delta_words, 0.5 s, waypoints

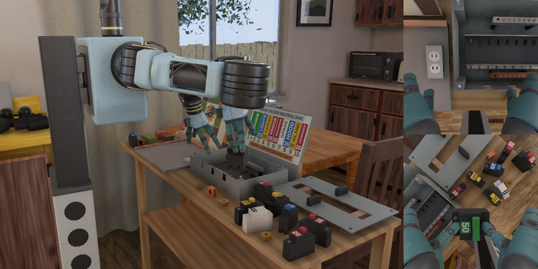R 116 303 991, 25 97 -7, -29 0 -96, 112, tips 19 -92 115, 19 92 115, -19 27 131, -19 -27 131. L -3 391 1285, 19 98 10, 51 -1 -86, 112, tips 19 92 115, 19 -92 115, -19 -76 126, -19 75 127. Base. Camera 497, 0 26 96, 100 2 0

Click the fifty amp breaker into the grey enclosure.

R left 30 down 11 away 161 ccw 70t500500499i500499500m500482495r500518495 L left 83 up 2 away 149 tipaway 3 cw 2 tipright 4t500500500i500500500m500500500r500500500 B500500500
